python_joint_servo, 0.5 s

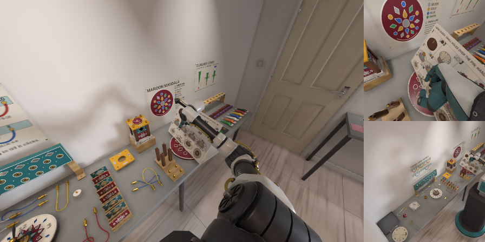R joints 18 53 97 42 -82 71, 507 -503 230, 23 40 -88, 56 -80 -22, 11, tips 17 28 106, 17 66 108, 6 43 75, -10 40 66, -21 39 59. Torso joints 417. Base. Head -45 35. Camera 56 -69 717, 58 -58 -58, -71 -71 0
arm.servo_j([0.320, 0.927, 1.699, 0.739, -1.424, 1.235])
arm.gripper.move(0.011)
arm.move_thumb(0.017, 0.028, 0.106)
arm.move_index(0.017, 0.066, 0.108)
arm.move_middle(0.006, 0.043, 0.075)
arm.move_ring(-0.010, 0.040, 0.066)
arm.move_little(-0.021, 0.039, 0.059)
torso.move(0.417)
base.move(0.000, 0.000, 0.000)
head.move(-0.784, 0.610)

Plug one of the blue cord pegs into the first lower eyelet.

arm.servo_j([0.320, 0.921, 1.716, 0.728, -1.437, 1.244])
arm.gripper.move(0.012)
arm.move_thumb(0.017, 0.028, 0.107)
arm.move_ring(-0.010, 0.040, 0.065)
base.move(-0.004, 0.078, -0.002)
